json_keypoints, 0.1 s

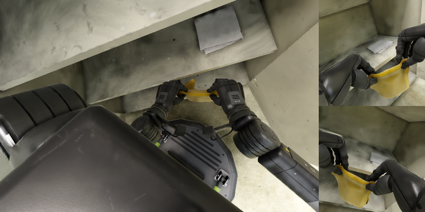R 378 72 468, 4 44 -90, 80 53 29, 3, tips 15 32 126, 24 48 125, 4 52 125, -13 47 122, -28 49 110. L 328 157 468, 40 -18 -90, -85 -44 -29, 4, tips 14 -34 125, 21 -52 126, 3 -53 126, -12 -48 120, -28 -49 109. Camera 266 40 1002, -6 30 -95, 53 -80 -29
{"right": {"points": [374.2, 18.9, 575.8, 369.2, 65.6, 464.7, 387.7, 77.7, 471.4], "thumb": [14.7, 31.9, 125.9], "index": [24.2, 48.0, 124.8], "middle": [4.4, 52.1, 125.3], "ring": [-12.7, 47.1, 121.7], "little": [-28.1, 49.2, 109.6]}, "left": {"points": [280.2, 178.8, 575.5, 317.6, 151.6, 464.2, 337.8, 162.0, 470.9], "thumb": [13.6, -33.6, 125.2], "index": [20.6, -51.5, 125.9], "middle": [3.3, -52.9, 126.2], "ring": [-11.8, -47.6, 120.3], "little": [-27.8, -48.6, 109.0]}}

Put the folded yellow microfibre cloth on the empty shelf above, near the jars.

{"right": {"points": [374.7, 17.5, 577.7, 370.2, 63.3, 466.5, 386.2, 73.9, 472.0], "thumb": [18.4, 68.6, 110.6], "index": [19.2, 35.8, 118.5], "middle": [4.9, 44.5, 121.1], "ring": [-12.6, 46.8, 121.7], "little": [-28.0, 49.1, 109.7]}, "left": {"points": [281.5, 178.7, 576.4, 318.7, 151.2, 465.2, 335.9, 159.8, 470.6], "thumb": [18.2, -67.0, 111.1], "index": [19.4, -34.5, 118.3], "middle": [4.8, -41.8, 121.0], "ring": [-11.8, -47.2, 120.1], "little": [-27.5, -49.4, 108.7]}}
